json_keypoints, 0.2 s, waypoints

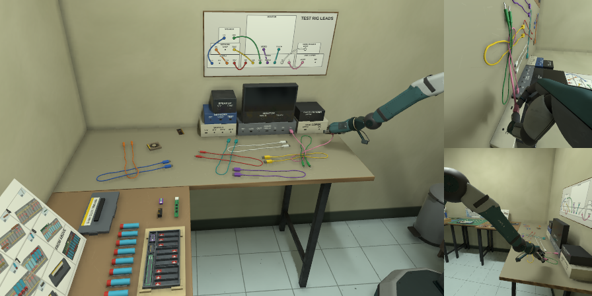R 452 -579 899, -11 -76 -64, 99 -16 3, 4, tips 18 33 106, 20 59 108, 6 46 62. Base. Camera 1173 760 1633, -10 -85 -51, -99 11 2
{"arm": {"points": [465.0, -487.9, 976.1, 440.4, -577.2, 898.8, 464.3, -581.0, 899.5], "thumb": [17.7, 33.0, 106.4], "index": [20.0, 59.1, 108.3], "middle": [6.5, 45.5, 62.5]}, "base": [0.0, 0.0, 0.000]}

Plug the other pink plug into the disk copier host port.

{"arm": {"points": [493.4, -510.3, 976.8, 471.8, -599.1, 898.4, 491.5, -602.1, 898.9], "thumb": [19.3, 48.7, 97.8], "index": [21.1, 43.6, 98.2], "middle": [6.5, 45.0, 62.8]}}
